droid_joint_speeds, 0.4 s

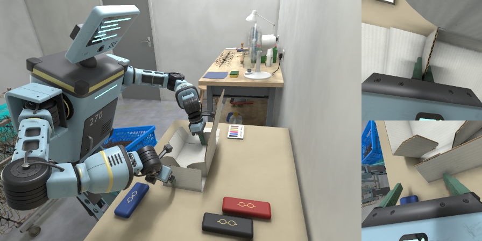R joints 103 56 -95 108 110 -58 -38, 440 -176 865, -12 56 -82, 97 -12 -23, 106. L joints 98 33 -86 97 61 -80 65, 551 142 837, 25 0 -97, -2 -100 0, 2. Torso joints 421. Base. Camera 756 -800 1452, -28 85 -45, 96 28 -8

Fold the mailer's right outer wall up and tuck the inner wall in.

[0.13, -0.09, -0.10, -0.05, -0.38, -0.25, 0.01, 0.40, 0.00, 0.00, 0.00, 0.00, 0.00, 0.00, 0.00, 1.00, 0.000, 0.000, 0.000, 0.000]
